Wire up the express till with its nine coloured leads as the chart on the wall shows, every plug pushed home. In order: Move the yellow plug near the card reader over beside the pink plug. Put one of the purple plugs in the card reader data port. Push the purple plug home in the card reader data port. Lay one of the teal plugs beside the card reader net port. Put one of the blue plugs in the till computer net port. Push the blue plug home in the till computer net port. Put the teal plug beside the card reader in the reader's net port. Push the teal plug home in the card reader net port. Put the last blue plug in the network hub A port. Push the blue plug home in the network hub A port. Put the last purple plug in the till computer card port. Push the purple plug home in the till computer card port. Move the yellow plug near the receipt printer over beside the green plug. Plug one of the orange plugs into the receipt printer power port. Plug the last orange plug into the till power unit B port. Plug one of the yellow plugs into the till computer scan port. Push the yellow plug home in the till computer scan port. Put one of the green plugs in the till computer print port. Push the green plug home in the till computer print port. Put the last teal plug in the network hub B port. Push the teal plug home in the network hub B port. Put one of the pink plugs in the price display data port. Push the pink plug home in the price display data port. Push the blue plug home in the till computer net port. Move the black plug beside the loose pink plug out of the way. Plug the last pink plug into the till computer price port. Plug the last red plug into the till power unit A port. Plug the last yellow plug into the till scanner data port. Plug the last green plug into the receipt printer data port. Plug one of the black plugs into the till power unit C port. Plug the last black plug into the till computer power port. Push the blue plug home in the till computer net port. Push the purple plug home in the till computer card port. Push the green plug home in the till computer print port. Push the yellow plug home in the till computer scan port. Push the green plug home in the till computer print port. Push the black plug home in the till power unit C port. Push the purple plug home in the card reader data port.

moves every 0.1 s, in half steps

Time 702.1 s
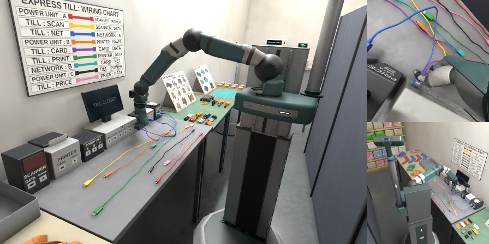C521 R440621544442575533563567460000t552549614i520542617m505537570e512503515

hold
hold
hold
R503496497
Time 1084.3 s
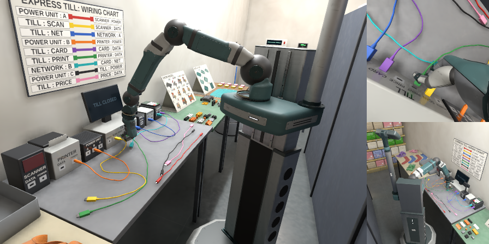C521 R428625514436569534558572462000t550544617i520541616m505537570e493497491

R496500501
hold
hold
R496500501
hold
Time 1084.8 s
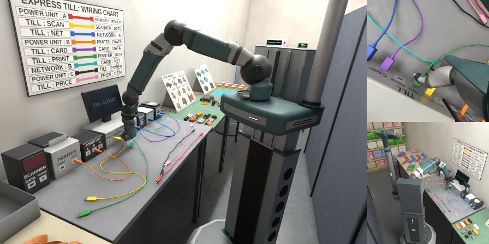C521 R428625514436569534558572462000t550544617i520541616m505537570e493497491

R497500503
hold
R494500501
hold
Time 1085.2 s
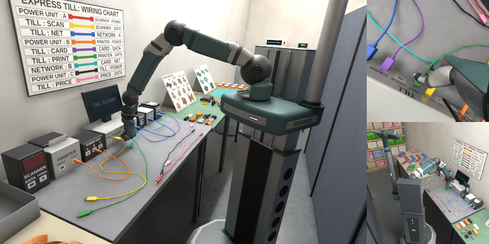C521 R428625515436569534558572462000t550544617i520542616m505537570e493497491

R494500501
hold
hold
R492500502
R492500500
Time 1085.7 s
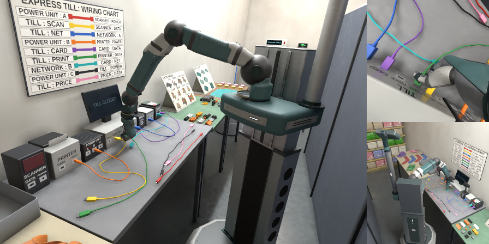C521 R427625515436569534558572462000t550545617i520542616m505537570e493498491

R492502500
R492502502
R493502504
hold
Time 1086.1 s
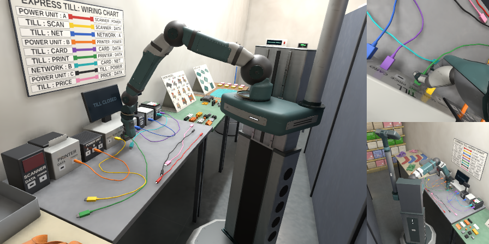C521 R427626515436569534558572462000t550546617i520542616m505537570e493498491

R491500504
Ri500501502
R490500502i501502504
Ri501503504
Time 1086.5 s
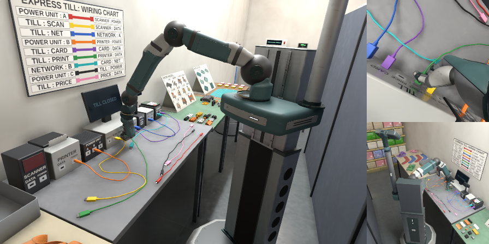C521 R427625515436569534558572462000t550546616i520544618m505537570e493498491

hold
R492502502i500499500
Ri499497498
hold
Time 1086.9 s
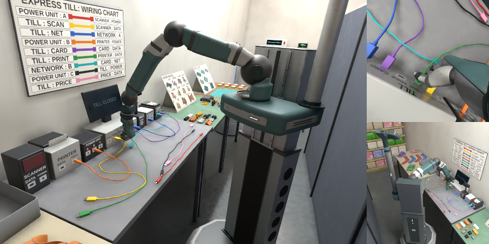C521 R426626515436569534558572462000t550547616i520544620m505537570e493498491

hold
Ri501499498
Ri501500498
hold
